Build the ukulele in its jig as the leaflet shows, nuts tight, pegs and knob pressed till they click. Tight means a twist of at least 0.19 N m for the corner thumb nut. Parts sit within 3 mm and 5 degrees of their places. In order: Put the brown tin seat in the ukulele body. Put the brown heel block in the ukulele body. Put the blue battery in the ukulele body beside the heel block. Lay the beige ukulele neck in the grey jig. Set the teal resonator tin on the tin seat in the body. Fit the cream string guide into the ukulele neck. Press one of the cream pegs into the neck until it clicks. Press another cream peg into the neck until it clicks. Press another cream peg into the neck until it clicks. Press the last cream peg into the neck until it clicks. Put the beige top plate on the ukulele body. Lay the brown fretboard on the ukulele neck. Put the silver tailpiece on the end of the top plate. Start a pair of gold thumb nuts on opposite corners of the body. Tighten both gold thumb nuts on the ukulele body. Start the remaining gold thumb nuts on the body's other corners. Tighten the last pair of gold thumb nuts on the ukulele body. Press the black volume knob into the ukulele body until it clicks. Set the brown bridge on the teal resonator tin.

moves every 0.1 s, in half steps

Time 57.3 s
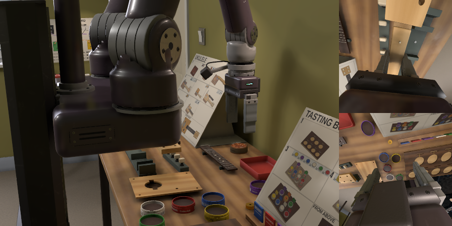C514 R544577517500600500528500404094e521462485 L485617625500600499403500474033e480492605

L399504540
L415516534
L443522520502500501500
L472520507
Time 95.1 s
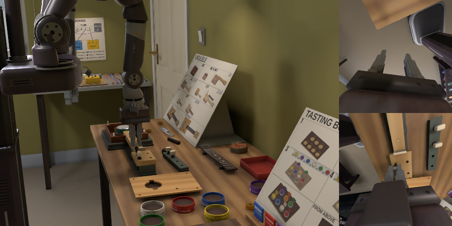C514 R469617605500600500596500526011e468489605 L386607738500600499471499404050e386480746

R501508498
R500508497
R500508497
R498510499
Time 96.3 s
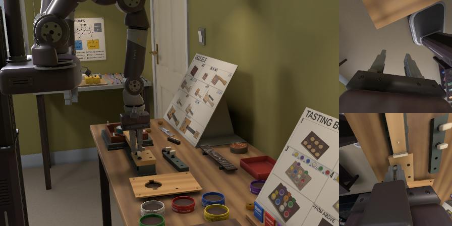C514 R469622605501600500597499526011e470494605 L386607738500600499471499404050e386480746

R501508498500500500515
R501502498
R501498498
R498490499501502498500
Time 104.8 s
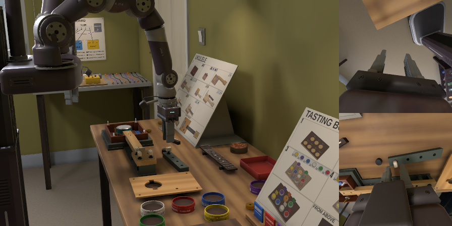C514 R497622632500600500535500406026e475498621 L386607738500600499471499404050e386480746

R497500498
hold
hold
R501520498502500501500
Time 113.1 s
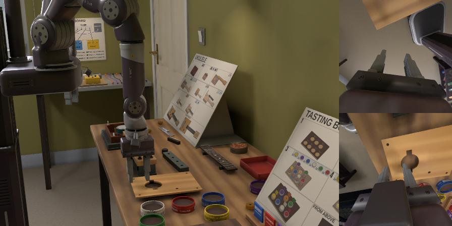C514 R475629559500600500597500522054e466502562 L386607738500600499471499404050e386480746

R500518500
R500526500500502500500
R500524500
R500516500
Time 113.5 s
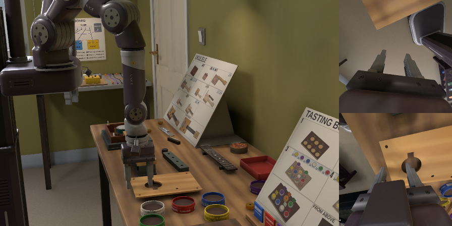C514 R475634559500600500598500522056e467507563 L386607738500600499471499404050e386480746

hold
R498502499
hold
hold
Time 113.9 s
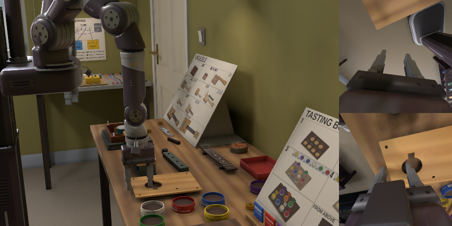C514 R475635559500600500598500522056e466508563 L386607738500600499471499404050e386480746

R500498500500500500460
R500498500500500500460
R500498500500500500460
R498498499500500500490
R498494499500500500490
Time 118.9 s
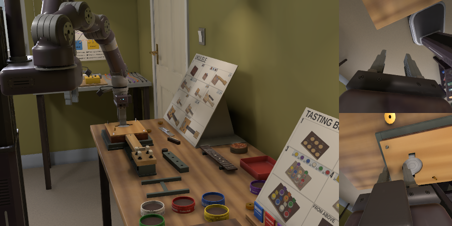C514 R445625711500600500527500404039e432518664 L386607738500600499471499404050e386480746

R500500497
hold
hold
R500500497500500500513
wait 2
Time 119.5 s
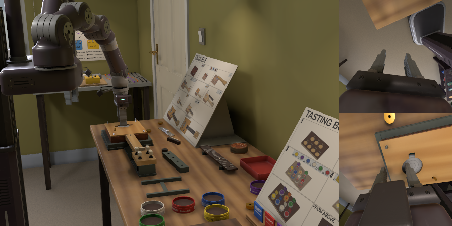C514 R445626711500600500527500404052e432518664 L386607738500600499471499404050e386480746

hold
R502484494500496500500
R509458487500490500500
R530448465500476500500
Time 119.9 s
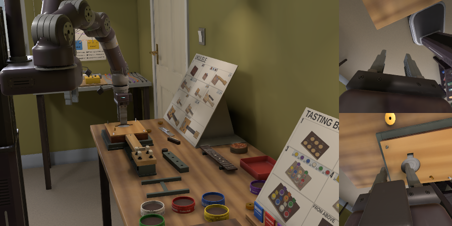C514 R446622710500600500530500405052e433514663 L386607738500600499471499404050e386480746

R557460435500460500500
R578478414500448500500
R584492406500440500500
R586498404498436499500
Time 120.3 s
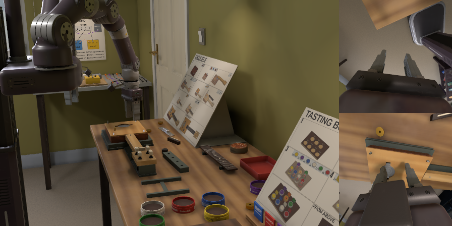C514 R461616695500600501562501421052e443502656 L386607738500600499471499404050e386480746

R584498406498434499500
R583498407498432499500
R583500407498430499500
R586500404498430499500
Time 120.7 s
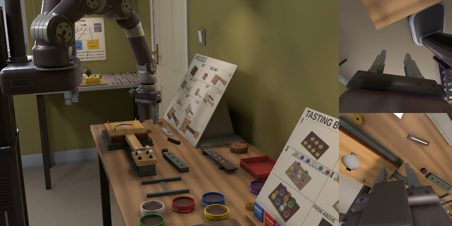C514 R479616675499600501592501461052e456499646 L386607738500600499471499404050e386480746

R586500407498434499500
R587500405498436499500
R584500406500438497500
R580502412500444497500
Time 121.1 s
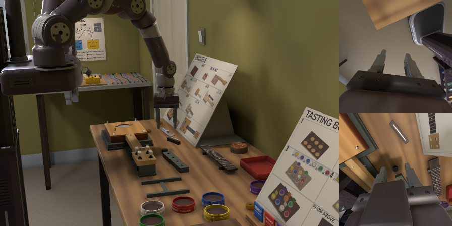C514 R497617656499600501600501508052e468499633 L386607738500600499471499404050e386480746

R568508424498456499500
R547510446497472498500
R522506474
R504500491500496497500
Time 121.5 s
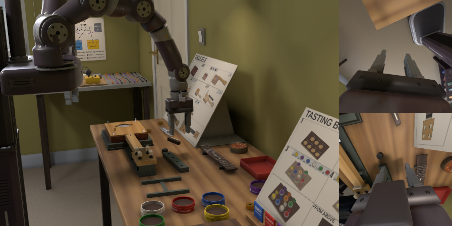C514 R507618645500600500595500530052e474502626 L386607738500600499471499404050e386480746

hold
hold
hold
hold
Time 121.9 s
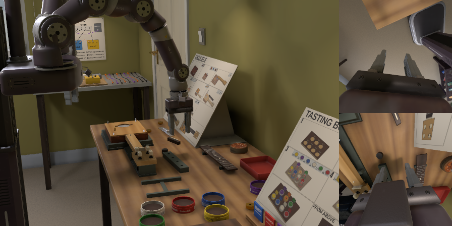C514 R507618645500600500595500530052e474502625 L386607738500600499471499404050e386480746

hold
B505493500
R498498499 B513481499
B522469499
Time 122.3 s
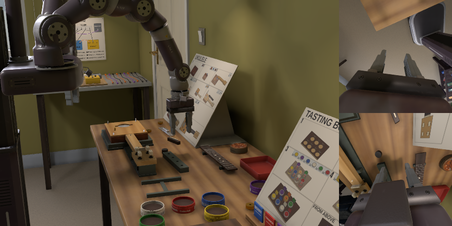C514 R510618643501600499595499530052e478502623 L388608736500600499471499404050e389480744

B528459499
B531454498
B531454498
B528459498
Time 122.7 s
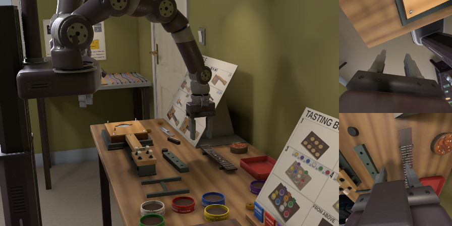C514 R529619626500600500596500529052e495502608 L408607720500600500471500404050e407480729

B522469499
B513480499
hold
hold
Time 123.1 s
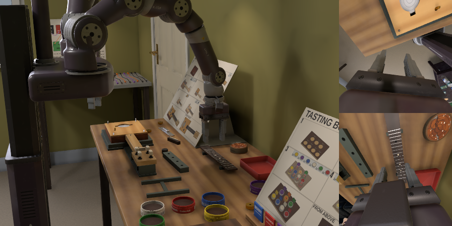C514 R537619619500600500596500529052e503502600 L417607713500600500470500404050e415480722

hold
hold
hold
hold
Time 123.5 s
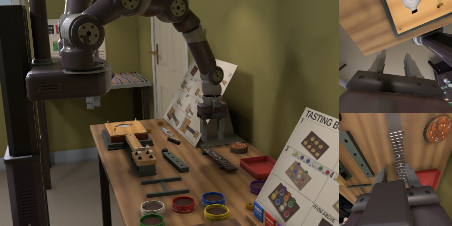C514 R536618620500600500596500529052e503502601 L416607714500600499470499404050e416480722

hold
hold
hold
hold
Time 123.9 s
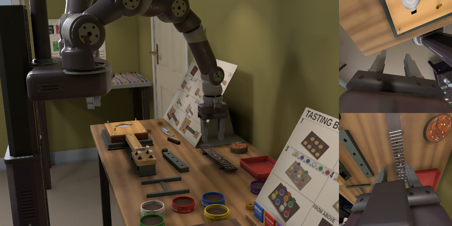C514 R536618620500600500596500529052e503502601 L416607714500600499470499404050e415480722

R514506505
R526514512
R522532511
R511548505
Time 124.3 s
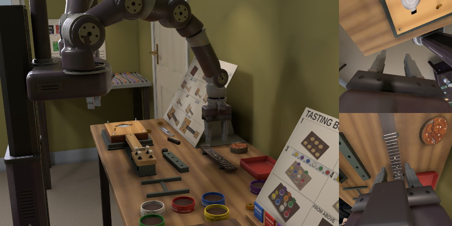C514 R540622622500600500596500529052e504508601 L416607714500600499470499404050e416480722

R504542501
R500522497
R498506499
R498502499
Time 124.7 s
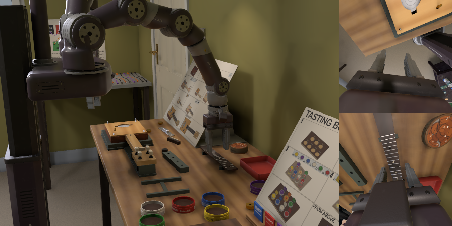C514 R541628622500600500596500529052e505514602 L416607714500600499470499404050e415480722

hold
hold
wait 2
R498498496
hold
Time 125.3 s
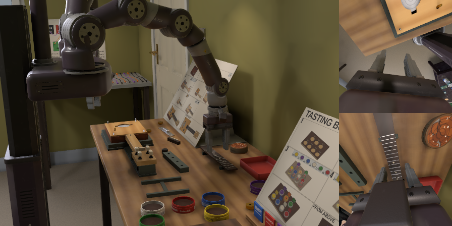C514 R540628622500600500596500529052e505514602 L416607714500600499470499404050e415480722

R498498496
hold
hold
R498514493
R494530491
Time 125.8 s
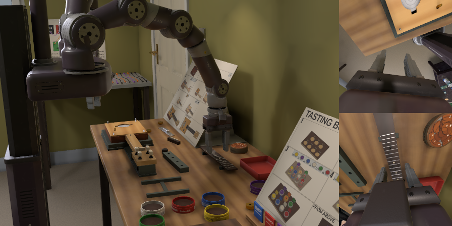C514 R540631621500600500596500529052e505515602 L416607714500600499470499404050e416480722

R496530492
R498520496
R500512497
R498508499
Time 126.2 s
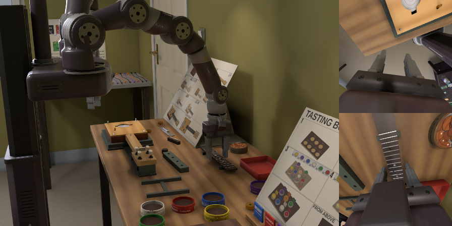C514 R540635620500600500596500529052e506519601 L416607714500600499470499404050e415480722

hold
hold
hold
R500498497500500500460
R500498497500500500460
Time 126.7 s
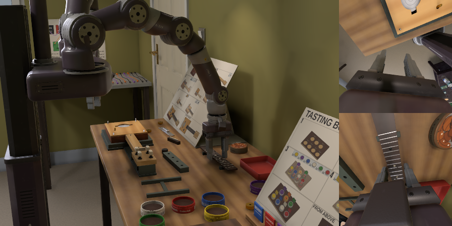C514 R540635621500600500596500529035e506520601 L416607714500600499470499404050e416480722

R498500499500500500465
hold
R497484498
R497456498
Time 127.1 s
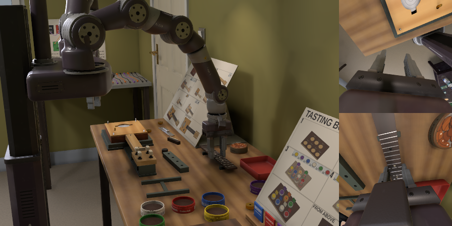C514 R540633621500600500596500529035e506519601 L416607714500600499470499404050e416480722

R480430493
R449418485
R420424481
R397446479499502502500
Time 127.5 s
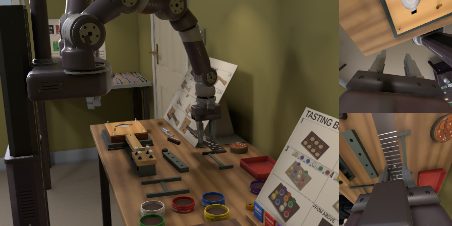C514 R528618618501600500596498529035e501500601 L416607714500600499470499404050e415480722

R384466482
R381478487
R378486497
R376492506500502503500
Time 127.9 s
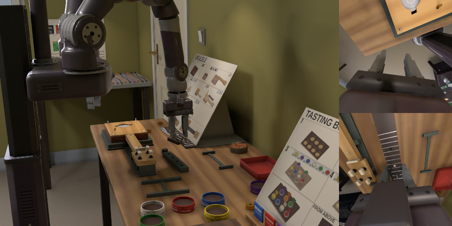C514 R503613617501600500596499528035e490489604 L416607714500600499470499404050e416480722

R379494520
R382496535e419494540 Le499500502
R389500553e409502540 Le498500503
R403500568e415506544 Le498500503
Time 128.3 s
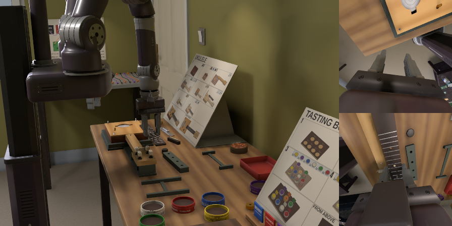C514 R479613626501600500596499527035e474487613 L416607714500600499470499404050e416480723

R414498583
R424502596500502503500
R439514587
R455530564
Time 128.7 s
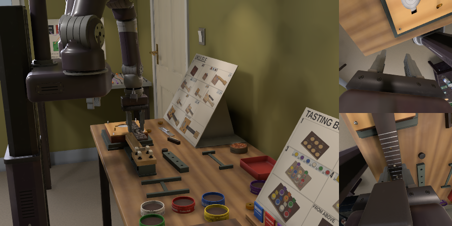C514 R465615645500600499596500526035e459490624 L416607714500600499470499404050e416480723

R473536537
R489528515
R499514502
hold
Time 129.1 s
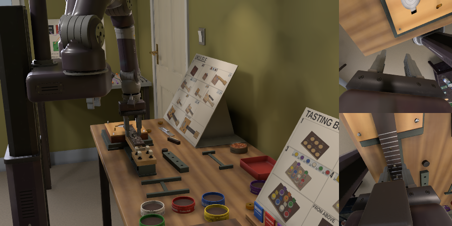C514 R463620648500600500596500526035e457496628 L416607714500600499470499404050e416480723

hold
hold
R497506498
R497510498501498498500
R498510496
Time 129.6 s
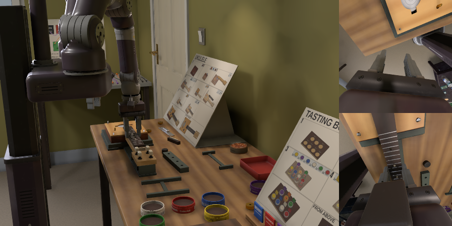C514 R462622648500600500596500527035e457497628 L416607714500600499470499404050e416480723

R500508497
R500506497
R498506499
R498508499
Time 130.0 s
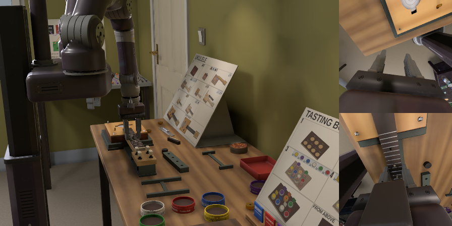C514 R462623648501600501596499527035e457499628 L416607714500600499470499404050e416480723

R500508497
R500506497
hold
hold
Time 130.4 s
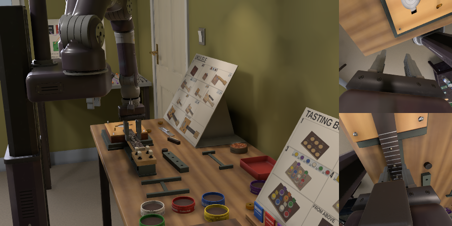C514 R462624648501600500596499527035e457500629 L416607714500600499470499404050e416480723

hold
R500502497500500500515 L533488499500508500478
R500496497 L567480500500518500500
R502472494502502501500 L599486501500526500500
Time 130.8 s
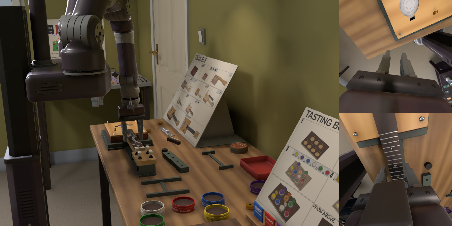C514 R462624648501600500596499527050e457500629 L422605714500600499465499407028e424478721

R506446485502506501500 L620496502500534500500
R520432460499514502500 L628502502501538498500
R534432433499522502500 L629506500500540497500
R545444412500526500500 L630510502500542497500
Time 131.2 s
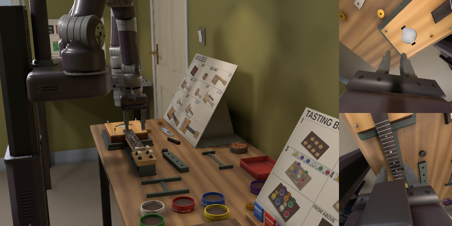C514 R466612640500600501598500518050e460487621 L448606715499600500441499419028e448478713

R550462398498528499500 L629514503500544497500
R553476395497530500500 L624520504501544498500
R553484395497530500500 L621530504501542498500
R554490393498528499500 L618544502501540498500
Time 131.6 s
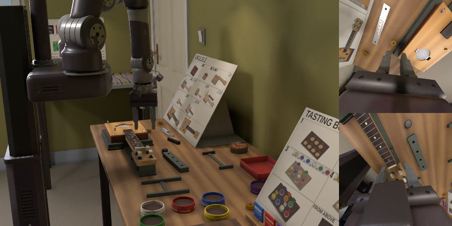C514 R478606619500600500600500497050e471479609 L475611715499600500419499441028e465484705

R554494393500526500500 L609560501500538497500
R548496404500522500500 L580572499500532497500
R541496424497518500500 L550574500500524497500
R526502455498510499500 L521554498
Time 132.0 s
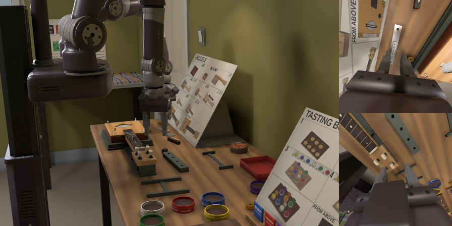C514 R488606599500600501598500480050e482478594 L493626716498600499408498462028e475501703

R509506484 L504528498501504498500
R501504498
R502500501e458510476
L500498500
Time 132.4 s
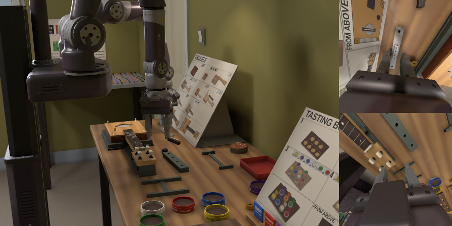C514 R489607597500600501598500479050e482480592 L493630715499600499407499463028e476505703

Re465508480
Re467508481
Re467506481
hold
hold
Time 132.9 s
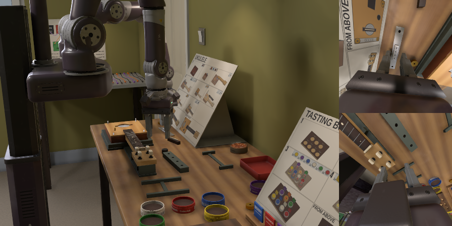C514 R489607597500600500598500479050e481480592 L493630716499600500407499463028e476505703

L497520500
L496540505500500497500
L496538502
L497520500
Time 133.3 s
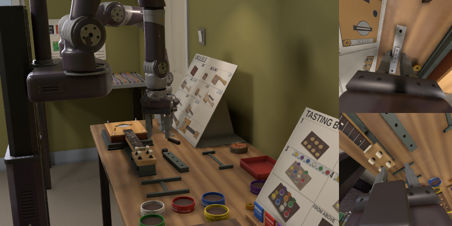C514 R489607597500600500598500479050e481480592 L493636716500600499407500463028e476511704

hold
hold
hold
hold
L500498497500500500472
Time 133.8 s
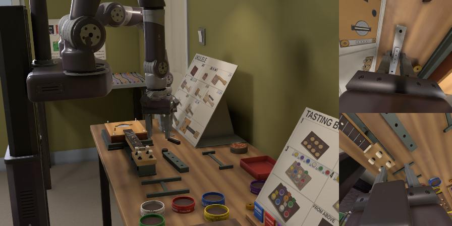C514 R489607597500600500598500479050e481480592 L493637716500600499407500463028e476512704

hold
L498498499
hold
L498492499
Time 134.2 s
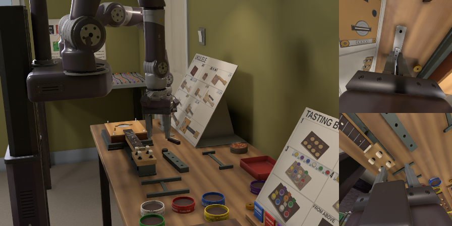C514 R489607597500600500598500479050e481480592 L493637716500600499407500463011e476512704

L498464499
L497432498502498501500
L484402495502486501500
L463394493499468502500
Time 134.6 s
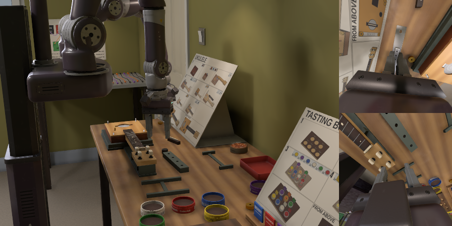C514 R489607597500600500598500479050e481480592 L491621716500600500410500457011e474499703

L430422491499440502500
L401460489499416502500
L389486488500406500500
L392496488500404500500
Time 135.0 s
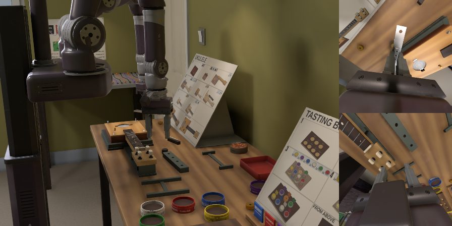C514 R489607597500600500598500479050e481480592 L471614714500600500450500413011e464486706

L392498488499402502500e448492534
L389498485499404502500e442496539
L395506485500416500500e442506542
L407512488500428500500e444516539
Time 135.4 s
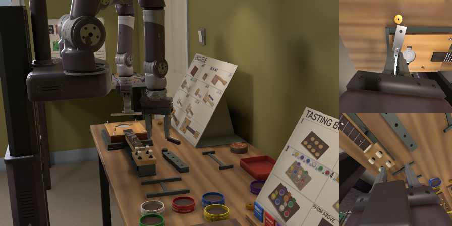C514 R489607597500600500598500479050e481480592 L449614712501600499514499401011e452486714

L444514491499458502500e465518527
L481512496e493516512
L497508498502498501500
hold
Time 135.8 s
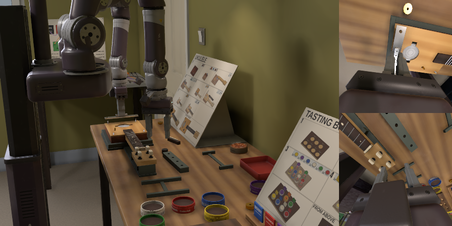C514 R489607597500600500598500479050e481480592 L445617712500600499526500403011e448489718

hold
hold
L497504500
L499510502
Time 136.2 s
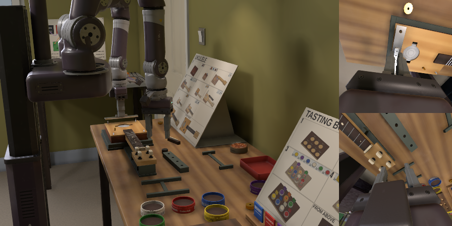C514 R489607597500600500598500479050e481480592 L445618712500600500526500403011e448490718

L500510500
L498506499
L498504496
L498506496
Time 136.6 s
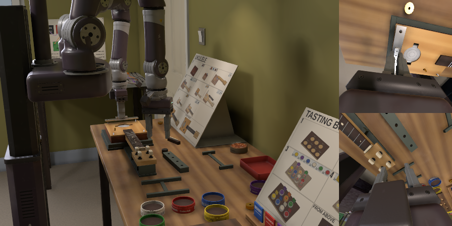C514 R489607597500600500598500479050e481480592 L445620712500600500526500403011e448492719

L498510499
L498514499
L498512499
L498506499
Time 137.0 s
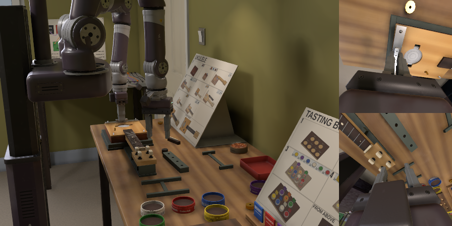C514 R489607597500600500598500479050e481480592 L445623712500600499526499403011e448495720

hold
L498500499
hold
hold
R522490474500508500488 L498500499500502500527
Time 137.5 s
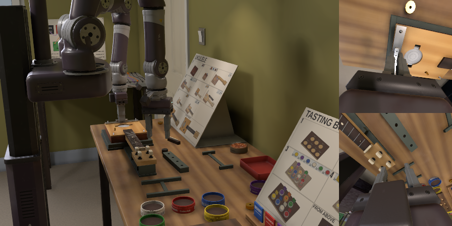C514 R489607597500600500598500479050e481480592 L445623712500600500526500403011e448495720

R546480444500516500500 L500496500
R568486421500522500500 L506476505500504500500
R582494409500528500500 L516456512502508501500
R580498408500530500500 L534462528502516501500
